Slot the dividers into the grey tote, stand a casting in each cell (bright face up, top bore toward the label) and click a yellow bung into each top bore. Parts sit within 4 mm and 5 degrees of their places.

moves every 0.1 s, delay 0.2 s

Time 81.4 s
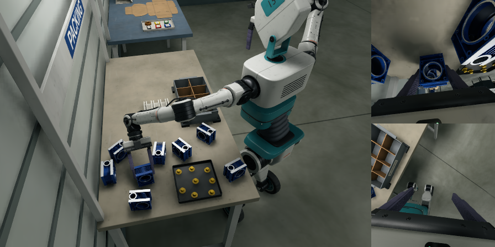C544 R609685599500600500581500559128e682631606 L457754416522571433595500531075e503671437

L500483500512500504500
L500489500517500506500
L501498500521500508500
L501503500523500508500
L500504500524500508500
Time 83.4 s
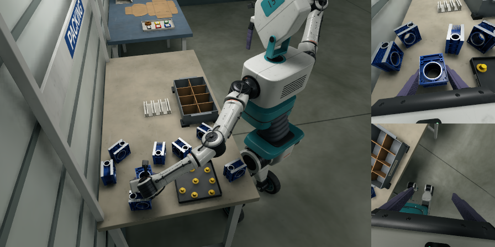C544 R609685599500600500581500559128e682631607 L456759417478571567595500531075e532694412

L500503500
hold
L501499499
L502494495
L503488490
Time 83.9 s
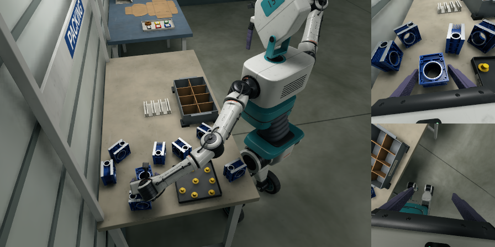C544 R609686599500600500581500559128e682631607 L456760418479571568595500530097e531695413

L505479486498500500500
L506473484497500499500
L505476487492500497500
L502483493486500495500
L501486496484500494500
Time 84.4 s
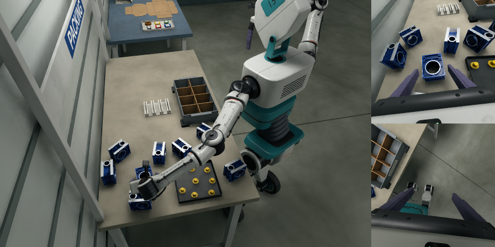C544 R609685599500600500581500559128e682631607 L458749411479574565595500531097e532690412

L501487497484500494500
L500488498484500495500
L500489501483500495483
L499492505483500495500
L497495508484500494500
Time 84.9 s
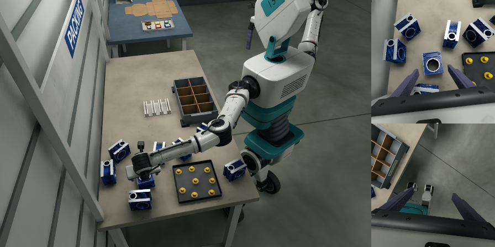C544 R609686599500600500581500559128e682631607 L459742409488592538595500531097e537674410

L496499509484500494500e490476511
L496502510484500495500
L496503513486500495500
L496503514490500496500
L497503509495500498500
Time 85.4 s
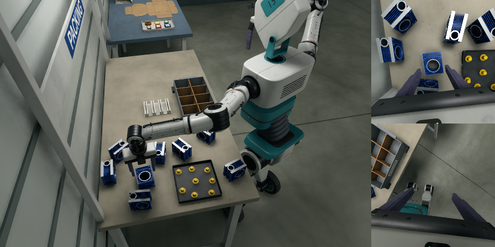C544 R609686599500600500581500559128e682631606 L457741414497600507595500531080e533661414

hold
hold
hold
B500500499
B503500492
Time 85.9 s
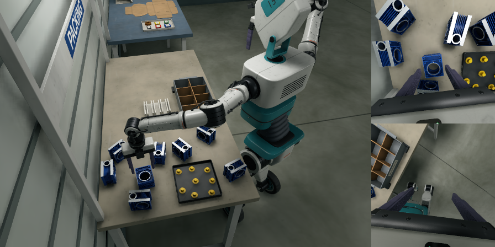C544 R609685599500600500581500559128e682631606 L456742417500600500595500531080e530658417

B509500477
L499500502 B515500461
R500501502 L499500503499501500500 B519499448
B522498439
L500499501 B524498433
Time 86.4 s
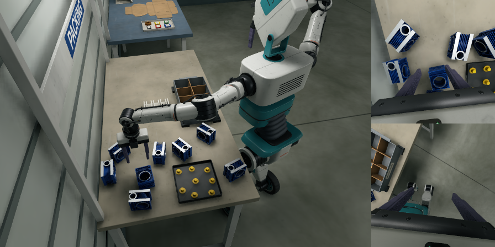C544 R614685603500600500586500552128e687631605 L446742435500600501598500522080e522658426

B525499432
R500500500 B524499436
B521499444
B516499455
B511499469
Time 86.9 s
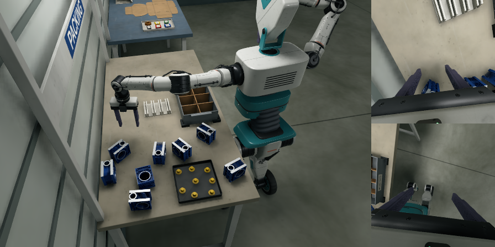C544 R632686614500600500596500529128e703631598 L428742493500600500600500497080e499658465

L500500498 B505500485
R499500500 L500500497 B496500497
B484500501
R500499498 B471500501
B458500500
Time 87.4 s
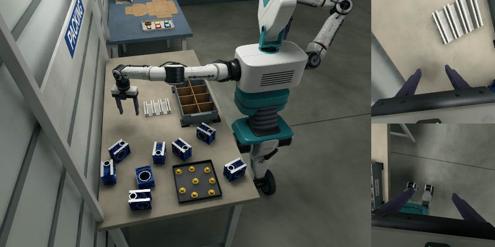C544 R639686614500600500598500521128e709631591 L426742508500600499599500489080e494658479

B449500500
B443500500
B440500500
B441500500
B446500500
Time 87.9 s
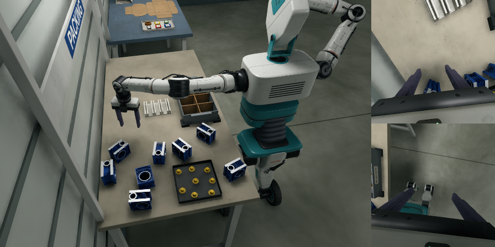C544 R644686589500600500598500522128e714631570 L431741484500600500599500489080e498658458

B453500500
B463500500
B476500500
B489500500
B497500508
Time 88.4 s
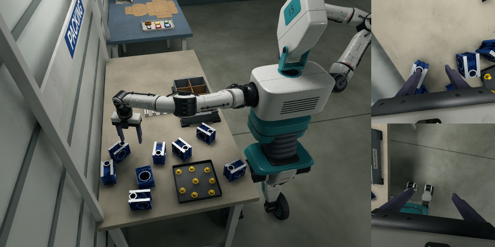C544 R650685563500600500598500522128e720631542 L437741458500600500599500489080e504658430

B496500524
R499500500 L500500498500499500500 B491500541
B487500553
B486499557
L500500500 B487499554
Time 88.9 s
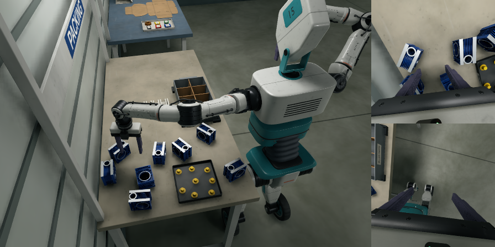C544 R642686562500600500595500530128e716631544 L440741437500600500600500499080e509658418

B490500543
R500500500 B494500526
hold
L500500503
R501500501
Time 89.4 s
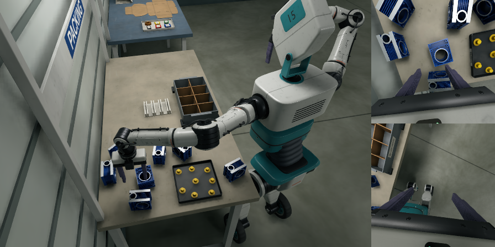C544 R630685558500600500589500545128e703631554 L449741403500600501599500515080e522658392

hold
hold
hold
hold
L499501505503509500531
L498501509505519500500
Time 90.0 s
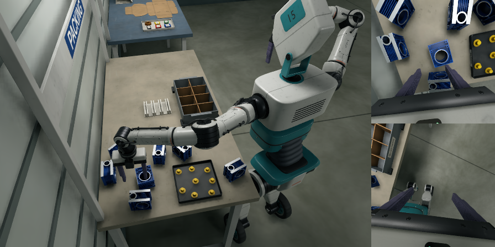C544 R630685558500600500590500544128e704631553 L449741405500600500599500514080e522658392

L498502509506523500500
L499502508507525500500
L500501507507525499500
L501501507507525498500
L501502507506525497500
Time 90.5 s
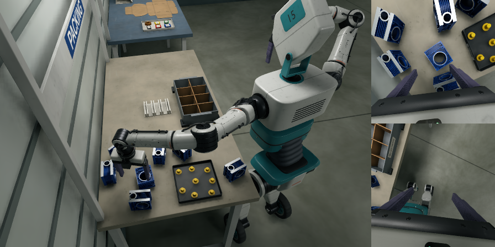C544 R630685558500600500590500544128e704631553 L449742408501600509598501481111e521662391

L501502506506525496500
L502502506506525496500
L502502506505525496500
L503502505505525495500
L503503504504525495500
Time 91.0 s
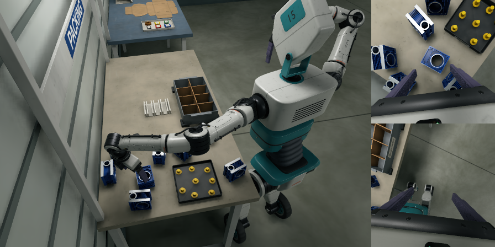C544 R630685558500600500590500544128e704631553 L449743412514597518578500438111e514669395

L503504503503525494500
L503505503503524494500
L504509504502519495500
L505511503501512497500
L503507501500506499500
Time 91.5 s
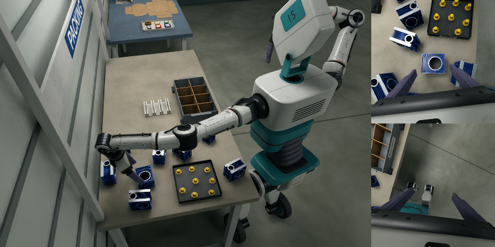C544 R630685558500600500590500544128e704631553 L451745414532593515541500409111e504676406

L501502501
hold
hold
L503511501
L507521503
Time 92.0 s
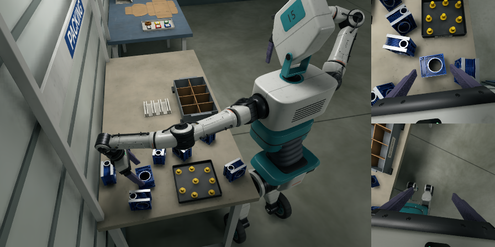C544 R630685558500600500590500544128e704631553 L452748415536592511530500405111e503677408

L509523503
L509520502
L506515502
L503508501500500500460
L501503500500500500460
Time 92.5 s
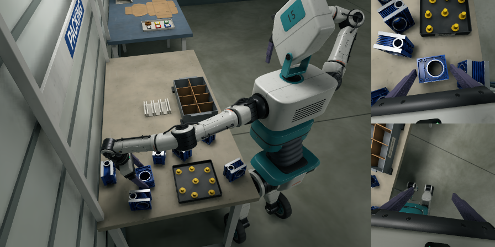C544 R630685558500600500590500544128e704631553 L456757416536592511530500405111e504677406

L500501500500500500460
hold
L500500500500500500460
L500500500500500500490
L500499500500500500490
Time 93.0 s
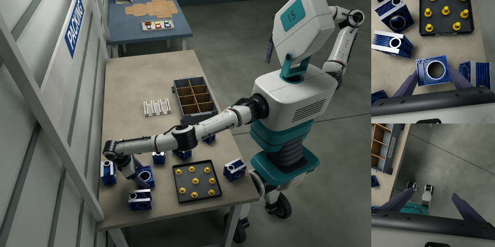C544 R630685558500600500590500544128e704631553 L457759417537592511530500405089e504677405

L500493500500500500490
L500485500
L500472500
L500462501
L498463507500500501500
L495471515499500504500
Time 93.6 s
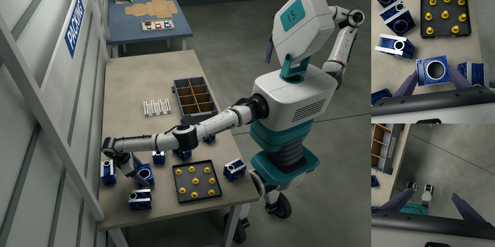C544 R630685558500600500590500544128e704631553 L457753417536593511530500405089e506675404

L490486526496500511500
L486498534494500518500
L486503536493500522500
L487504534493500523500
L488505533493500524500
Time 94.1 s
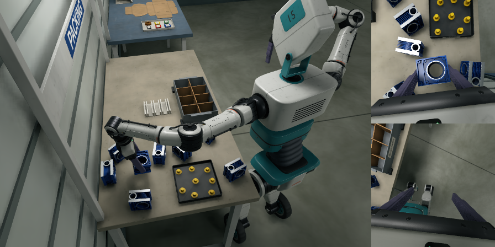C544 R630685558500600500590500544128e704631553 L453741427520598505530499405089e510670400

L488505533493500524500
L487504533493500524500
L487504533492500524500
L488504533492501524500e485507514
L488504533492501525500e480517518
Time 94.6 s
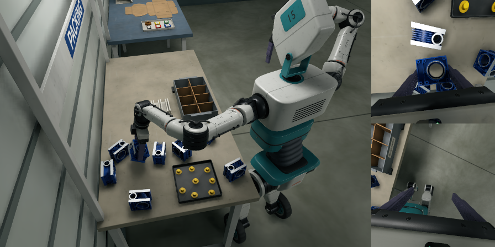C544 R630685558500600500590500544128e704631553 L446744446474596491530499405089e513665398

L487504533492500525500e476522523
L486504533492500525500
L486503532492500525500
L486503533493500524500
L486506535493500522500
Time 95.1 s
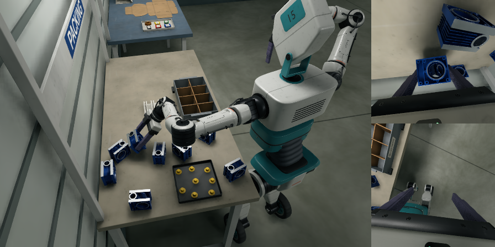C544 R630685558500600500590500544128e704631553 L439747464433571478530499405089e502675410

L486510534494501519500
L490515523496501512500
L494517511498500506500
L496513503
L498508500499501500523
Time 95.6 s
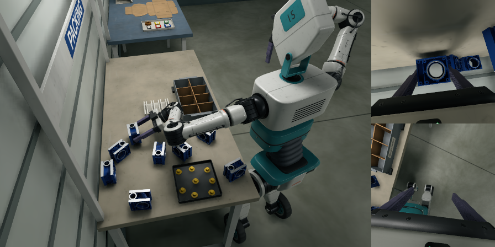C544 R630685558500600500590500544128e704631553 L433752481413540472530500405089e494698430

L499504499
L500503499500500500500
hold
L501500500
L507497502
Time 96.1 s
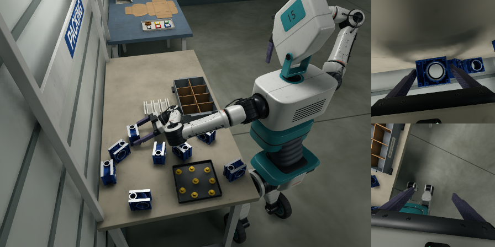C544 R630685558500600500590500544128e704631553 L432756482412538472530500405112e494701432

L513492504
L519481506
L520471507500500499500
L513469506500502498500
L504472503501505496500
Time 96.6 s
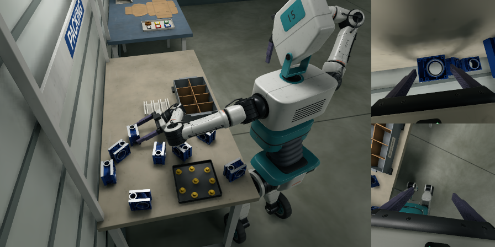C544 R630685558500600500590500544128e704631553 L438750484412538472530500405112e494699432

L500480502502510493500
L500489503502514490500
L501494504502515489500
L502495505502515488500
L502495504501515488500
